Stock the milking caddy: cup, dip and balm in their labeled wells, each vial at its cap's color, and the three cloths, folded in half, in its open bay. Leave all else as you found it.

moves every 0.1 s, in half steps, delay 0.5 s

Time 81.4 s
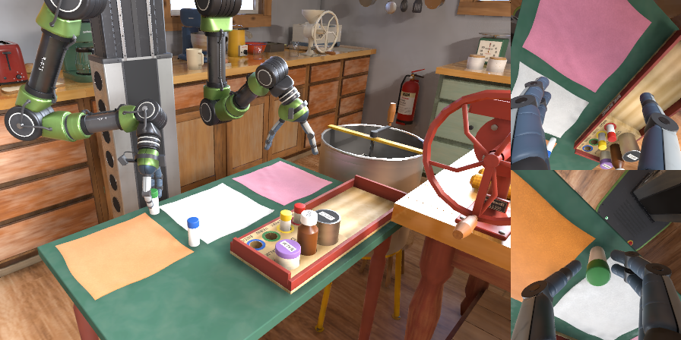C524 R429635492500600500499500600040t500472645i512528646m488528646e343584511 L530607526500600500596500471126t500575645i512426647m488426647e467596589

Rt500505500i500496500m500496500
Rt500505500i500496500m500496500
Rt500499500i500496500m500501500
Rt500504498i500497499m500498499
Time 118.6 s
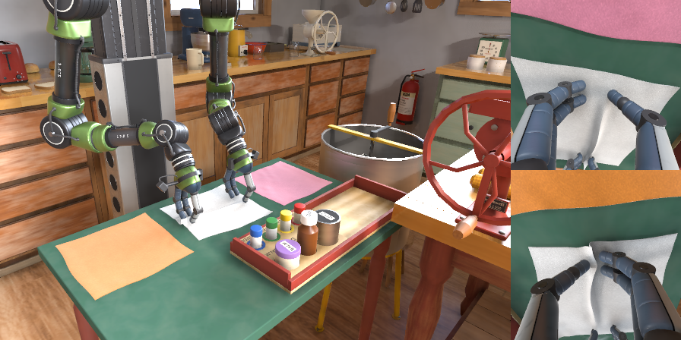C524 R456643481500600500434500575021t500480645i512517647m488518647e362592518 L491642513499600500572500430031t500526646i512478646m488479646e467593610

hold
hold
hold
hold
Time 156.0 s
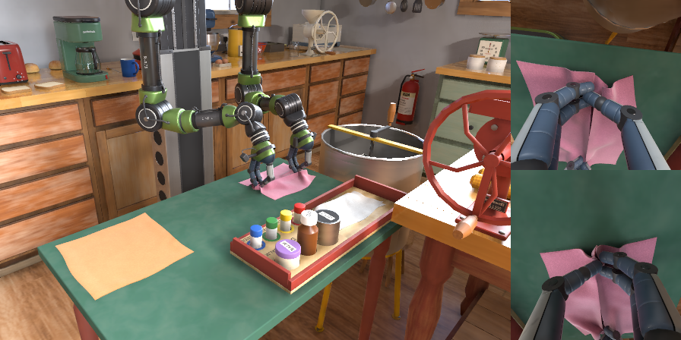C524 R509642533500600500433500574000t500501639i512512644m488508644e415596571 L544643564500600500571500429000t500491638i512489644m488489644e495596655

Ri500484493 L500492500i500504500m500504500
Li500505500m500505500
Rt500513492 Li500505500m500506500
Lt500501500i500505500
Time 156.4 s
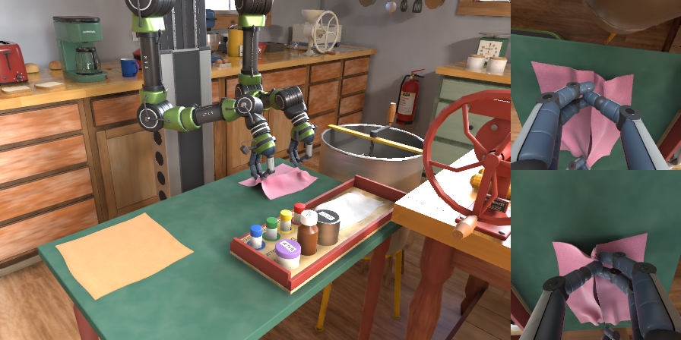C524 R509634532500600500433500574000t500501640i512512645m488507644e417596571 L544634564500600499571499429000t500493641i512488646m488488646e496596653

Lt500493496i500506497m500506497
Lt500487493i500510495m500510495
Lt500484491i500512494m500512494
Lt500489494i500508496m500508496
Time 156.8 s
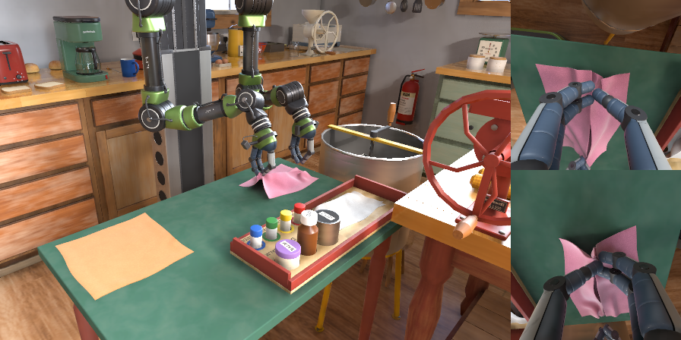C524 R509632532500600500433500574000t500501640i512512645m488507644e417596570 L544633563500600500571500429000t500504645i512491647m488492647e496596652

Lt500496498i500503499m500503498
Lt500500499i500499499m500499499
R497502501 L495502502t500514502i500487501m500487501
R497506501 L493504501t500525502i500478501m500478501
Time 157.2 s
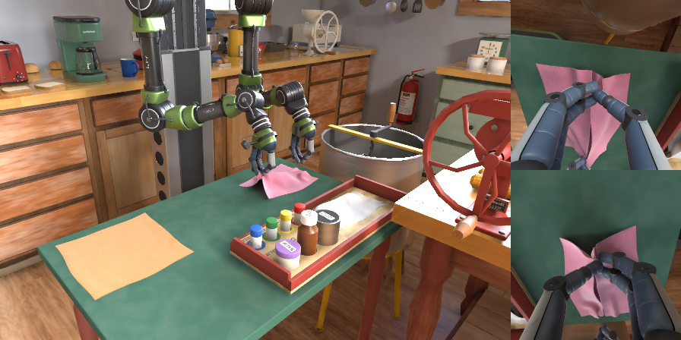C524 R509632532500600500433500574000t500501640i512512645m488507644e417596570 L544633563500600500571500429000t500502644i512496645m488496646e496596652

R497512503 L490508502t500532501i500471501m500471501
R497514503 L488510503t500523500i500479500m500479500
R497516503 L488512503i500488500
R497514503 L488512503
R497514503 L488512501
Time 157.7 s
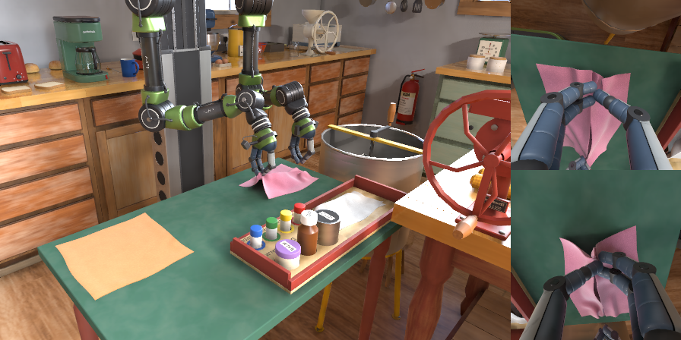C524 R509633532500600500433500574000t500501640i512512645m488507644e417596570 L544633563500600500571500429011t500514645i512485646m488485646e496596653

R499514502 L490512502
R499514502 L490514502
R499516502 L492514503
R497516503 L495516502
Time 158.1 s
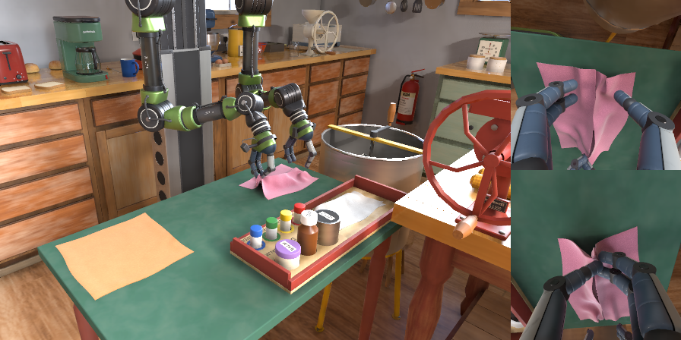C524 R509636532500600500433500575000t500501640i512512645m488507644e416596571 L542635564500600500571500429054t500536645i512465647m488465646e495596654

R497514503 L497516501
R497514501 L499516502
R499514502 L499514502
R497514501 L499512502
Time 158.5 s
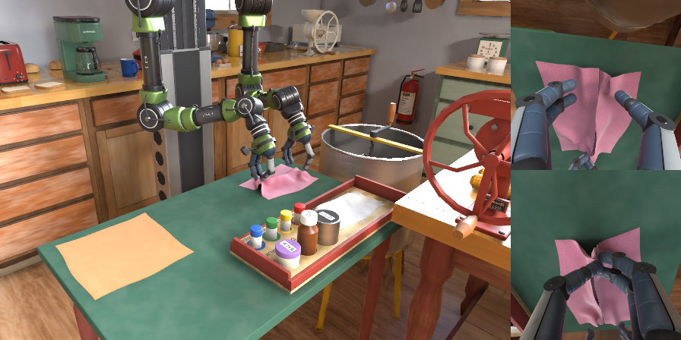C524 R509638533500600500433500574000t500501640i512512645m488507644e416596571 L540637564500600500570500429055t500536645i512465647m488464646e495596655

R497510501 L499510502
R497508501 L499508502
L499506502
hold
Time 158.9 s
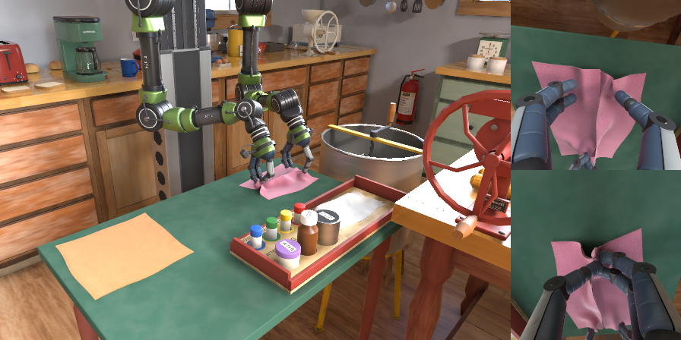C524 R509641533500600500433500574000t500501640i512512645m488507644e415596571 L540640564500600500571500429055t500536645i512465647m488464646e495596656

hold
hold
hold
R499502502 L498502499
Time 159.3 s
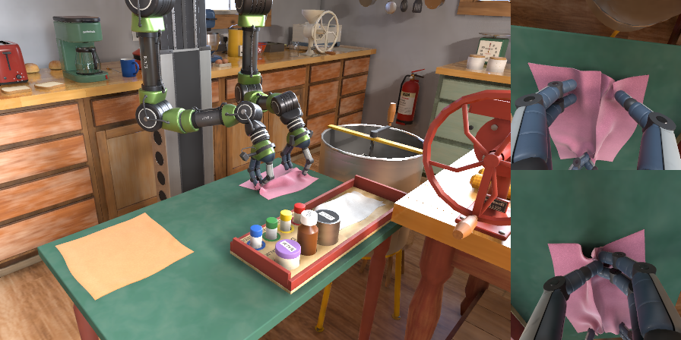C524 R508642533500600500433500574000t500501640i512512645m488507644e415596571 L540642564500600500571500429055t500536645i512465647m488464646e495596656

R499504502 L498504499
L498506499
R499504502 L499504502
L499504502
Rt500513493i500485494m500488495 L499504502t500505500i500496500m500496500
R499502502t500495505i500501502m500504504 L499504502t500513500i500487500m500487500
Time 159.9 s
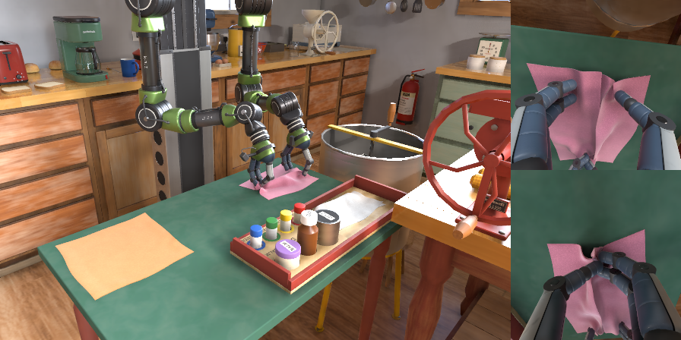C524 R509643533500600500433500574000t500501640i512512645m488507644e415596571 L540643564500600500571500429055t500536645i512465647m488464646e495596656

R497500501t500461512i500532506m500535508 Lt500520500i500477500m500479500
R497500501t500430507i500556502m500556505 L499504502t500525500i500465498m500472499
R497500501t500436501i500554498m500558500 Lt500526500i500456494m500465497
Rt500446491i500548491m500552490 Lt500516500i500461491m500477498
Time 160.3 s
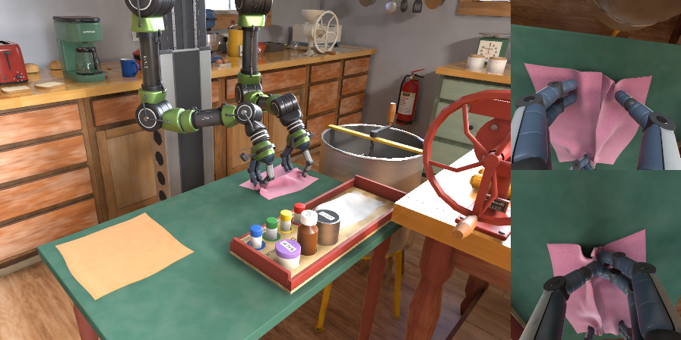C524 R509643533500600500433500574000t500501640i512512645m488507644e415596571 L540643564500600500571500429056t500538645i512464647m488464646e495596656

Rt500465487m500533489 Lt500510500i500474491m500492500
Rt500487495i500507498m500513495 Lt500507499i500501502
Rt500502501i500496502m500497501 L497504501t500506498i500513506m500504501
R500502500t500508504m500492504 Li500515507m500503501
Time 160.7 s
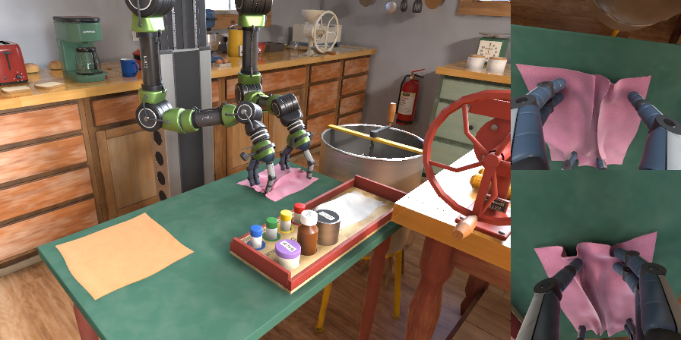C524 R508642533500600500433500574091t500447652i512557651m488553652e415596571 L540644564500600500570500429115t500565646i512433647m488433647e495596656

R499504502i500496502 Lm500503501
R499506502t500503501 L500502500t500501500i500504502m500504502
R499508502 Li500504502
R498508499t500501500i500499500m500499500 L500504500500500500500t500499501i500505502
